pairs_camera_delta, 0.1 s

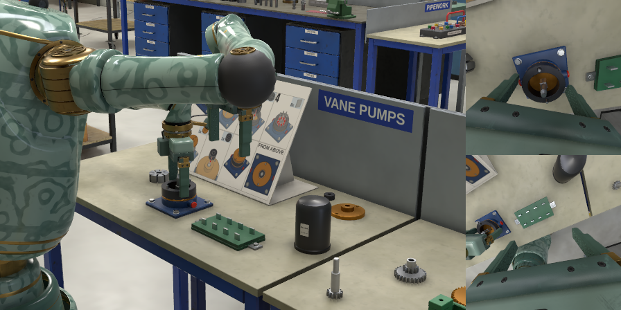R -8 -25 1473, 0 95 31, 51 27 -82, 110. L -126 68 1718, 0 95 31, 30 30 -91, 94. Base. Camera 659, 0 -95 -31

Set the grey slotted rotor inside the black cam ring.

R: position x=+0 y=+0 z=+0 rotation rx=+0.0 ry=+0.0 rz=-0.1 | L: position x=-1 y=-25 z=-6 rotation rx=+0.0 ry=-1.5 rz=-0.5 | base forward=+0 left=+0 turn_left=+0.0
